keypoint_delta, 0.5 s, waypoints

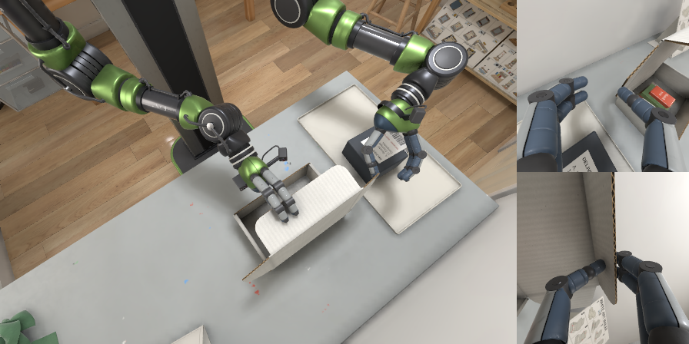R 27 483 111, 56 -19 -81, -11 -98 16, 0, tips 0 -4 140, 12 10 144, -12 10 144. L 254 538 215, -11 47 -87, -99 0 12, 43, tips 0 30 146, 12 -30 147, -12 -29 147. Base. Camera 1497, -6 92 38, 100 6 0

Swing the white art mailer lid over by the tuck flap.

R504539494497473504495474507t500514492i500481490m500482490 L500500499505500500496500501t500500499i500500500m500501499 B500500500
